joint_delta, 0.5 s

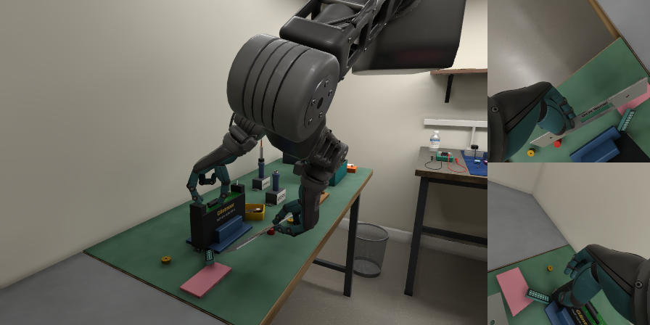R joints 38 -8 -84 81 -1 -85 73, 401 196 171, 4 -6 -100, 98 19 3, 37, tips 15 21 124, 23 73 125, 6 73 125, -10 41 66. L joints 41 49 -116 128 -1 -71 -91, 241 140 98, 80 -25 -54, 51 -18 84, 0, tips 14 -41 124, 23 -53 125, 7 -54 125, -10 -43 56. Torso joints 625. Base. Camera 125 817 432, 28 -93 -24, -96 -29 -1

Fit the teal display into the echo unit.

R490474446336527712427501t500500500i500500500m500500500r500500500 L500501500501500500499501t501476489i497515493m499508496r500500500 B500500500
